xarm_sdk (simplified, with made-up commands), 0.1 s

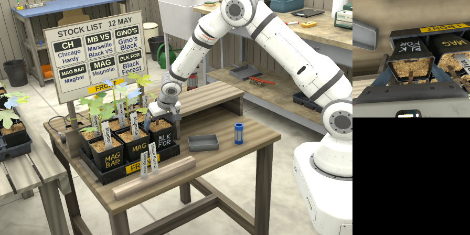R 609 -361 124, 30 -35 -89, 82 58 5, 103. Base. Camera 445 947 822, 7 -89 -45, -100 -4 -7
arm.set_servo_cartesian([609.3, -361.3, 124.2, 176.9, 27.0, 123.8])
arm.set_gripper_position(796)
base.move(0.0, 0.0, 0.0)

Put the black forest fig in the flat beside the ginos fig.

arm.set_servo_cartesian([605.5, -357.1, 134.9, 176.8, 26.8, 123.8])
arm.set_gripper_position(795)
